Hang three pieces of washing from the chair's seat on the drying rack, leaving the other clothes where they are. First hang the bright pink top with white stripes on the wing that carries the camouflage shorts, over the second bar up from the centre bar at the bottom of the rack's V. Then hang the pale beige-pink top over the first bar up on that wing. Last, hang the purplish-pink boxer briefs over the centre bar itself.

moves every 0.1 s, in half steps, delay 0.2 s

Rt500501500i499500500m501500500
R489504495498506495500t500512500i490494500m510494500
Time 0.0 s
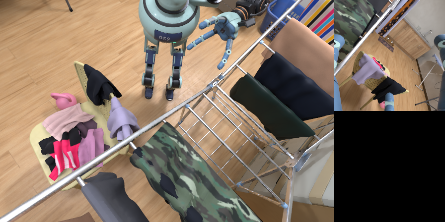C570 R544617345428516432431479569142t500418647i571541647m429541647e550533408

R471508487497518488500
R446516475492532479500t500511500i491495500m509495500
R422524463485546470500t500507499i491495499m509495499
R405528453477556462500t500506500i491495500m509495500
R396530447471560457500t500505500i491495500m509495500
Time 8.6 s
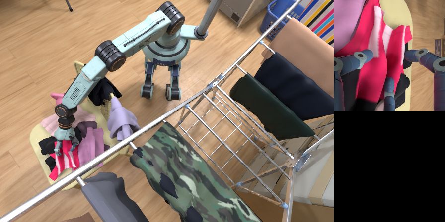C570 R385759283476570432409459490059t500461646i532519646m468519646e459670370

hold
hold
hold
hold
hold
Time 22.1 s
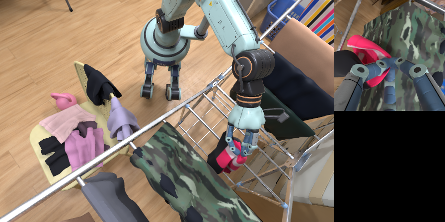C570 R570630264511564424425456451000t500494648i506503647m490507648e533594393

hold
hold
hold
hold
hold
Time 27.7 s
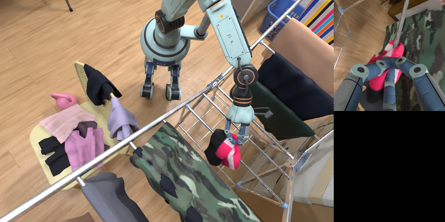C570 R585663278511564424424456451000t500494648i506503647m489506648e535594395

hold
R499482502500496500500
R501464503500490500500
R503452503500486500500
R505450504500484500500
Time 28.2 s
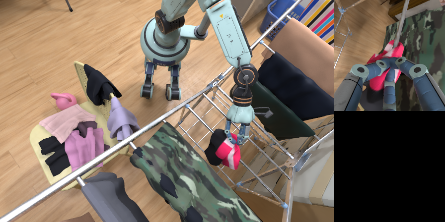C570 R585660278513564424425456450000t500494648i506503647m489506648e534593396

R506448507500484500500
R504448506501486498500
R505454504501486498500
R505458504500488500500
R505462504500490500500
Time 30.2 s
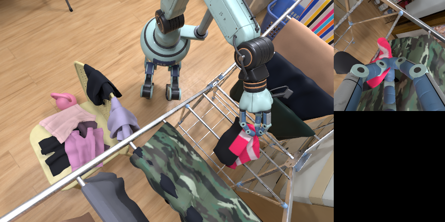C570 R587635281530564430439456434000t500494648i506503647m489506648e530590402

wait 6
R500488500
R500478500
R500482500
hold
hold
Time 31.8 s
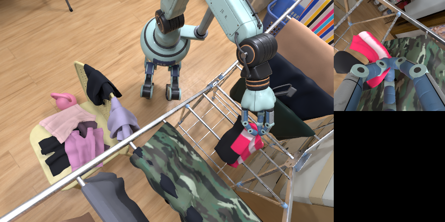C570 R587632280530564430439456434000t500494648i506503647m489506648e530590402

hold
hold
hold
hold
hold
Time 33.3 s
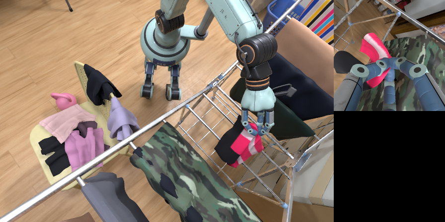C570 R587632280530564430439456434000t500494648i506503647m489506648e530590402

R486508487500502500500
R474518474500506500500
R469526470500510500500
R471532472500512500500
R479540482500512500500
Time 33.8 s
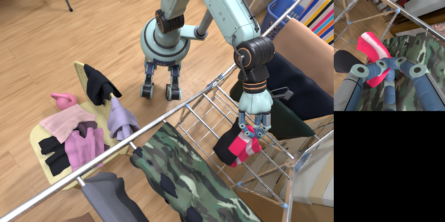C570 R585634278528564429438456435000t500494648i506503647m489506648e530590401

R489546491500512500500
R500548500500510500500
R508548508499508502500
R511544511499508502500
R512542512500506500500
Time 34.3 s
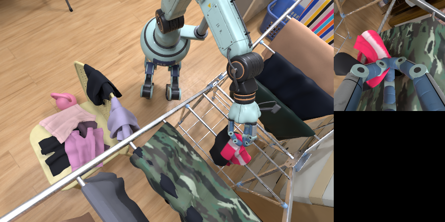C570 R580646274521565426431456442000t500494648i506503647m489506648e532592397

R512540512500504500500
R511536509
R508530508500502500500
R506528507
R504526506
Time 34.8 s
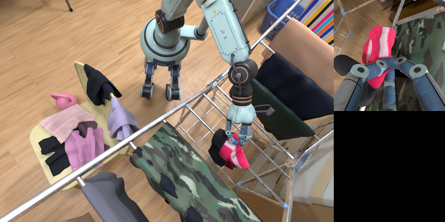C570 R584657277518565426429456445000t500494648i506503647m489506648e533593396

R505524504
R502516501
R500506500
hold
hold
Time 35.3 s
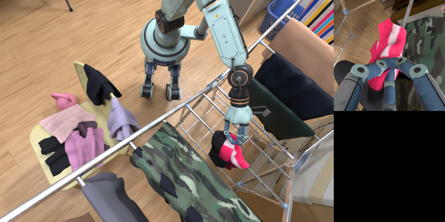C570 R585663277517565426429456445000t500494648i506503647m489506648e534593395

hold
hold
hold
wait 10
R504504506
R507506509
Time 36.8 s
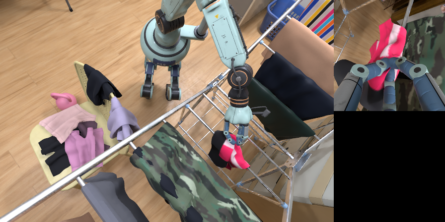C570 R584663278517565426429456445000t500494648i506503647m489506648e534593395

R508506512
R506506511
hold
hold
R502500501
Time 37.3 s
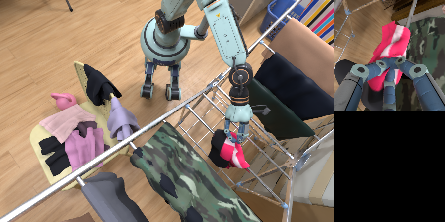C570 R586664280517565426429456445000t500494648i506503647m489506648e534593396

hold
hold
hold
hold
hold
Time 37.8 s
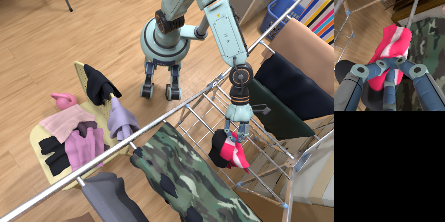C570 R586664280517565426429456445000t500494648i506503647m489506648e534593396

hold
hold
hold
hold
hold
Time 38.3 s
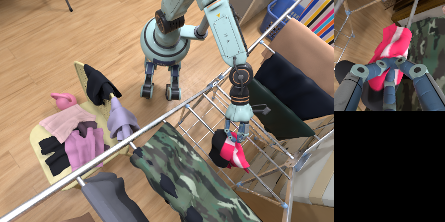C570 R586664280517565426429456445000t500494648i506503647m489506648e534593396

hold
hold
hold
hold
hold
hold
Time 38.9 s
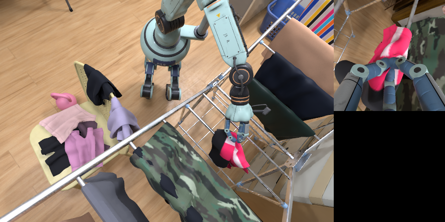C570 R586664280517565426429456445000t500494648i506503647m489506648e534593396

hold
Rt500528480i469483471m534480471
Rt500515488i481489483m523486482
Rt500496496i501501495m504498494
Rt500485499i513508499m492504498
Rt500483500i515510501m491506500
Rt500485501i516511502m489506501
Rt500495500i507504501m495503501
Ri501501500
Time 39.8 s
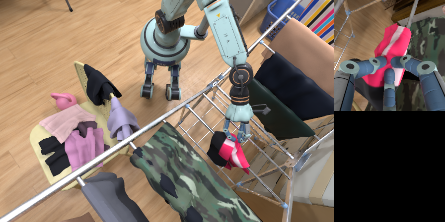C570 R586664280517565426429456445023t500480646i516509646m483510646e534593396

Rm501499500
hold
hold
hold
Rt500501501
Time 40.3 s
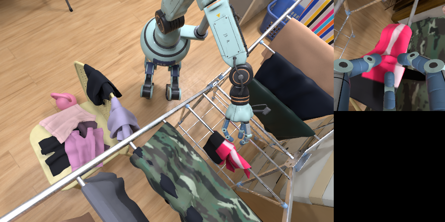C570 R586664280517565426429456445029t500477646i520511646m481511646e534593396

hold
hold
hold
hold
hold
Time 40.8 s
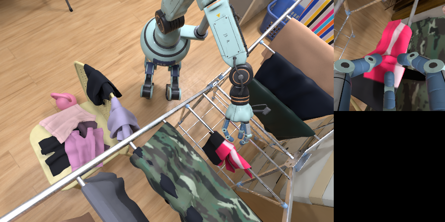C570 R586664280517565426429456445028t500478647i520511646m481511646e534593396

hold
hold
hold
hold
hold
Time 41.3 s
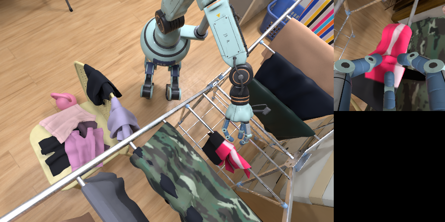C570 R586664280517565426429456445028t500478647i520511646m481511646e534593396

hold
hold
hold
hold
hold
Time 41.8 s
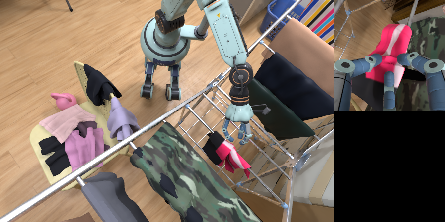C570 R586664280517565426429456445028t500478647i520511646m481511646e534593396

hold
hold
hold
hold
R489482506t500494500i505503501m495503501
R476460511t500482500i515509501m484509501
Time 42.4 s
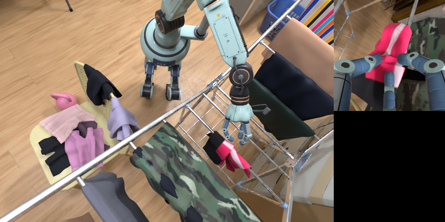C570 R586664280517565426429456445028t500478647i520511646m481511646e534593396

R453436513501500498500t500477499i519511500m480512500
R434422511501502498500
R418412509499504497500
R405408507499506497500t500497500i504502500
R400414505497508497500
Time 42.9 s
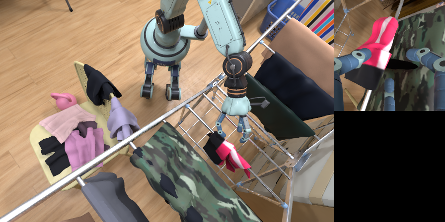C570 R574649283517564425428457446071t500456646i537521647m463522647e526588407

R397420502497508497500
R391424501496510498500
R389430500494512498500
R384438501494514498500
R378444500494516498500
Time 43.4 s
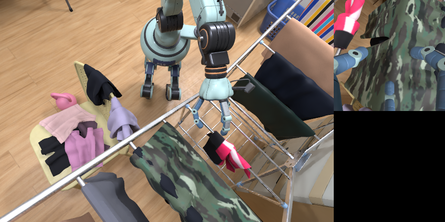C570 R545626285513561422423457453075t500454646i539523647m461523646e522585420

R374454500496518498500
R372466504498518499500
R369478505498518499500
R367490506498520499500
R369504507498522499500
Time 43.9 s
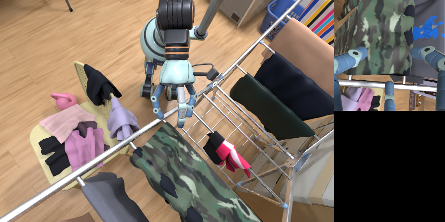C570 R511613286503558419416458467075t500454646i539523647m461523646e525584422

R368516509498522499500
R369530511500520500500
R370542514500522500500
R376554516498522499500
R381562519498520499500
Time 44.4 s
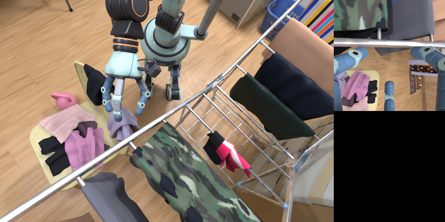C570 R475616290489557419411459483075t500454646i539523647m461523646e524585415

R385572520500520500500
R391578521499518502500
R397584523499518502500
R398588524497518501500
R403592524497518501500
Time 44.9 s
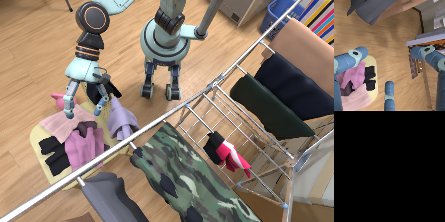C570 R443634296476556421409459499075t500454646i539523647m461523646e516588407

R409594524500518500500
R413598526500518500500
R415600527499516502500
R419602526499516502500
R423604528503516499500
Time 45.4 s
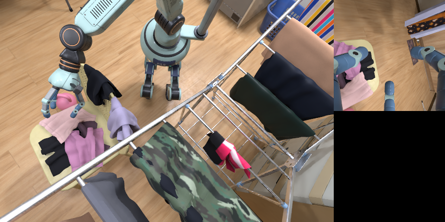C570 R417660304464555425410459513075t500454646i539523647m461523646e503594398

R425606529509516495500
R427608528514516493500
R433610526518516488500
R434612528523516486500
R434614526525514482500
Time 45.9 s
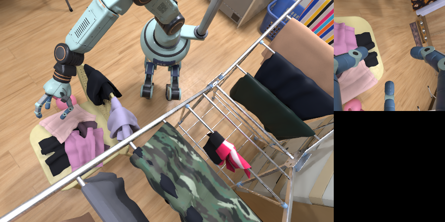C570 R396689312457562435411462523075t500454646i539523647m461523646e485606389

R439612526525514482500
R443614526526514481500
R445620527526514481500
R450620524522514483500
R457620525520514484500
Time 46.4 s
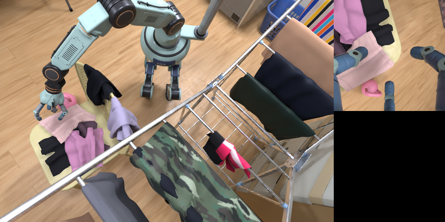C570 R381718319461580455408471527075t500454646i539523647m461523646e470622383

R465614520514512488500
R474604515509508493500
R486576507504506495500
R493552506
R497524503
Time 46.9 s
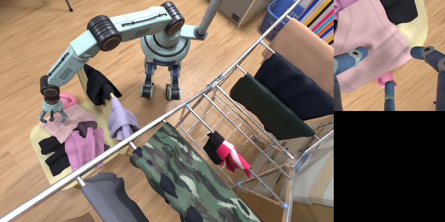C570 R370749325469591472408479533075t500454646i539523647m461523646e455649379

hold
R500500500502500501500
hold
hold
hold
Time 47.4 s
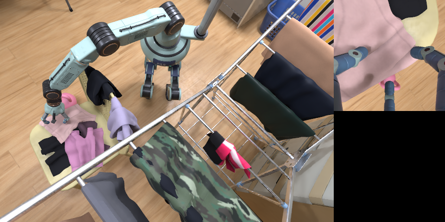C570 R369756326469591473408479534075t500454646i539523647m461523646e453655379

R501504498
R501510498
R500512500
R500510500
R500510500
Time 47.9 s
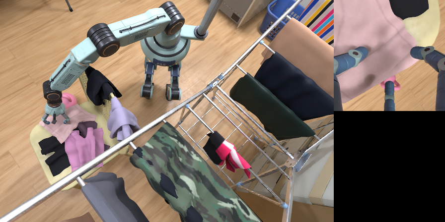C570 R369758326469591473408479534075t500454646i539523647m461523646e453657378

R500510500
R500510500
R500510500
R500512500
R500512500
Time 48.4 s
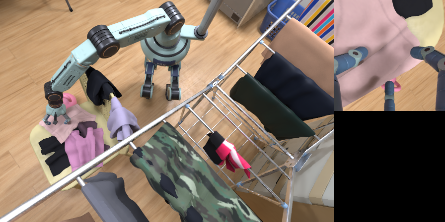C570 R369761326469591473408479534075t500454646i539523647m461523646e453659378

R500512500
R500510500
R500510500
R500510500
R500512500
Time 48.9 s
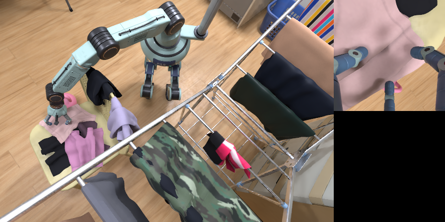C570 R369764326469591473408479534075t500454646i539523647m461523646e452661378

R500510500
R500510500
R500510500
R500512500
R500512500
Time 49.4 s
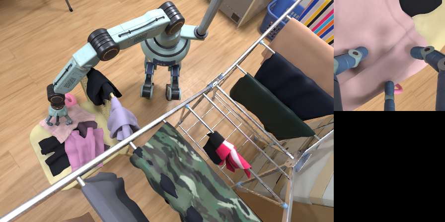C570 R369767326469591473408479534075t500454646i539523647m461523646e452663378

R500512500
R500514500
R500514500
R500500500
Rm499499501
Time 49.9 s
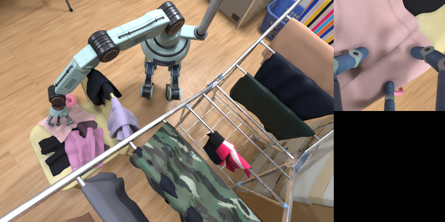C570 R369769326469591473408479534074t500455646i539523647m461523646e452665378

hold
Rt500500501
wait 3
Rt500499500
R500502500498500499500
R500502500495500496500
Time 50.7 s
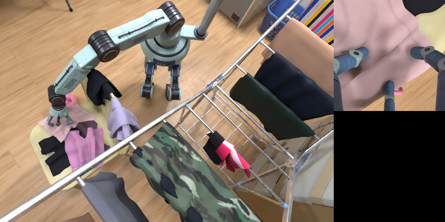C570 R369769326469591473408479534074t500455647i539523647m461523647e452665378

R500504500493502495500
R499504502493500495500m499499500
R497504501493500495500m498499500
R498506499493500495500
R500500500500500500500m496499500
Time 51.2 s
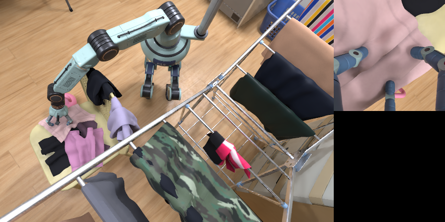C570 R369769326473591469408484535074t500454647i539523647m462523646e450665379

R500500500500500500500
Rm496499501
R500502500m497499501
Rm496499501
hold
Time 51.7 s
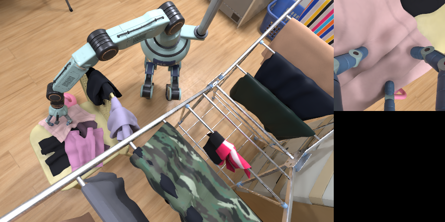C570 R369769326473591469408485535075t500454647i539523647m461523646e450665380

hold
R501504498499500497500t500505500i496498500m503497501
R501508498m504497500
R501512498500502500500t500505499i496498500
R502510496501502503500t500506499i496497500m504497500
R503510497503500503500t500506500i496497500m503497501
R503508497i496497500m502496501
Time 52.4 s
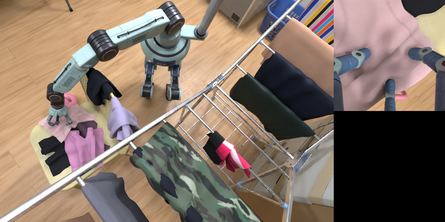C570 R369769326472591470408484536064t500460646i535520647m468521646e451666379

R502508496t500504500i495498500m502496501
R502508496t500505500i495498500m502496501
R502508496t500505500i495498500m501496501
R502510496t500505500i495497500m501496501
Rt500505500i496497500m501496501
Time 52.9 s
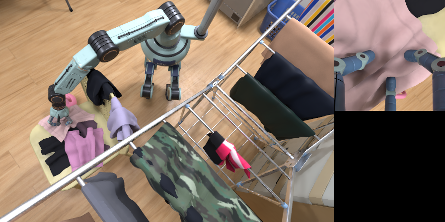C570 R369770325472591470408483535050t500467646i529517647m474518646e451666379

R502510496t500504500i495497500m501496501
Rt500504500i495497500m501496501
R503510497t500504500i495497500m501496501
Ri495497500m501496501
R503510497t500503501i495497500m501496501
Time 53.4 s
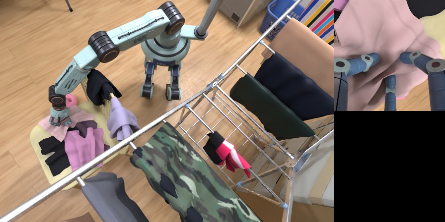C570 R370770324472591470408483535034t500475646i522513647m480514645e451667378

Rt500503501i495497500m501496501
R503510497t500503501i495497500m501496501
Rt500504501i495497500m501496501
R501512498t500504501i495497500m502496501
R501512498t500505500i494497499
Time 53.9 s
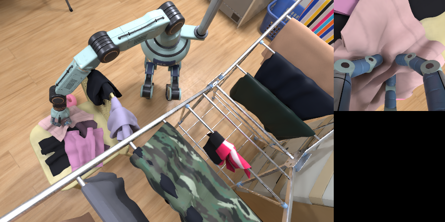C570 R370771324472591470408483536023t500480646i516509647m484512646e452666378

R503512497t500505500i494497499m502496500
Rt500501500i494497499m503495500
R501510498t500499500i495497500m499497500
R500508500i495497500
Ri494497499
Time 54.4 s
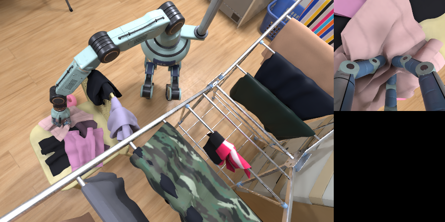C570 R371771324472591470408483536015t500484647i511506647m487512647e452666378

Ri493496499
Ri493496499
Ri493496499
Rt500502499i495498497m501496499
Rt500512495i483491488m514489492
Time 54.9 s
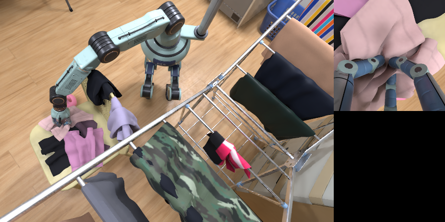C570 R371771324472591470408483536012t500483647i507503648m486511646e452666378

Rt500522488i473485476m525483482
Rt500525485i468483470m530480476
Rm529481477
Rm528481478
R500496500
